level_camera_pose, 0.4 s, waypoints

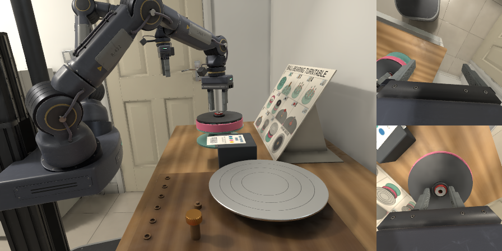R 99 194 891, 0 100 0, -80 0 59, 44. L -106 63 1108, 0 100 0, -20 0 98, 110. Base. Camera 329, -2 28 96, 100 8 0
R525549473500600500420500559044 L473516527500600500480500598110 B500500500

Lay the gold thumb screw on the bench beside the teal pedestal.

R517547438500600500416500554044
